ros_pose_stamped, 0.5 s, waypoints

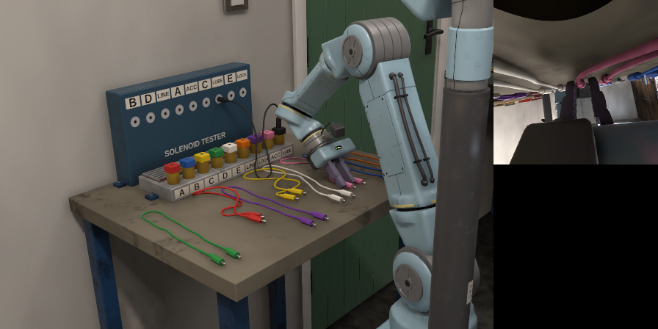R 355 -126 14, -71 5 -71, -6 -100 0, 18. Camera -374 836 504, 69 -64 -34, -70 -72 -5
pose: {position: {x: 0.3546, y: -0.1262, z: 0.0144}, orientation: {x: -0.923, y: 0.028, z: 0.383, w: 0.014}}
gripper: {position: 0.0178}

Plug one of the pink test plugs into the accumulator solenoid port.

pose: {position: {x: 0.3546, y: -0.1262, z: 0.0124}, orientation: {x: -0.923, y: 0.025, z: 0.383, w: 0.015}}
gripper: {position: 0.0088}
